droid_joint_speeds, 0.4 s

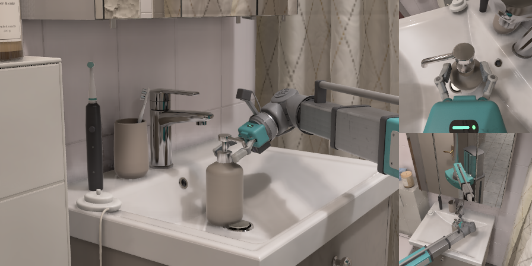R joints 67 134 112 64 -102 84, 473 -565 48, 72 54 -43, 60 -80 0, 53. Torso joints 561. Camera 483 694 353, 4 -98 -20, -100 -4 0

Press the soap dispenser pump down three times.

[0.13, 0.015, 0.015, 0.22, -0.14, 0.00, 0.82, 0.000]
